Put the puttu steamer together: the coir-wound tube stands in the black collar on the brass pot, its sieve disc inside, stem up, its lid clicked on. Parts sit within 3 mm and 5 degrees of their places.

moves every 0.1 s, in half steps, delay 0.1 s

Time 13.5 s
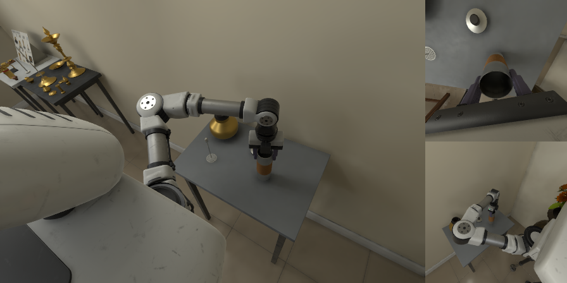C550 R521664363500600500598500482058e431602378

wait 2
R500496500
R500486500e500484500
R500470500e500466500
R500452500e500452500
R500442500e499448498
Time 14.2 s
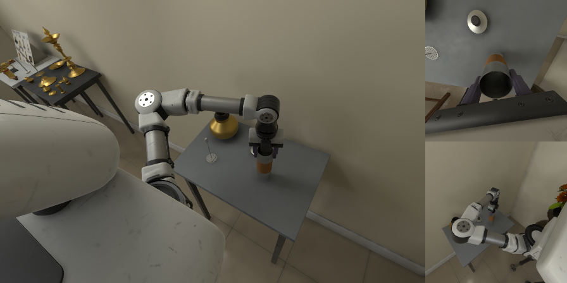C550 R521660363500600500598500482058e431599378

R500440500e499448498
R500446500e499450498
R500454500e500454500
R500456500e500456500
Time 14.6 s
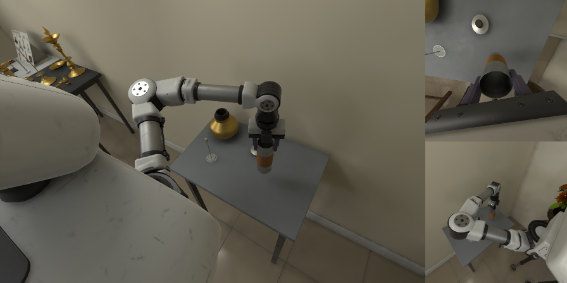C550 R521649363500600500598500482058e431589378

R500456500e500456500
R500456500e500456500
R500464500e501458502
R500478500e501472502
